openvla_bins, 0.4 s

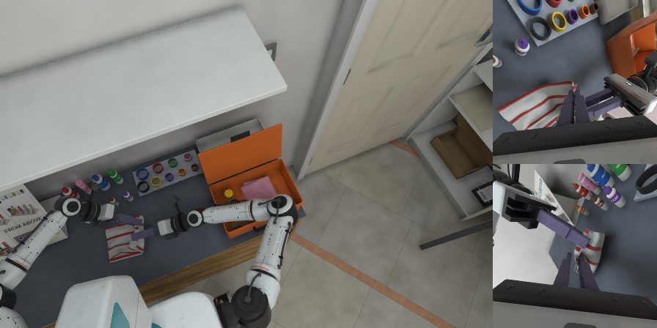R -399 265 1186, -90 32 29, 32 4 95, 18. L -405 217 1201, 59 33 74, 81 -24 -54, 4. Base. Camera 1281, -1 -40 -91

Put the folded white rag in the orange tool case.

128 129 128 132 133 150 35 128 128 128 128 128 128 8 128 128 128
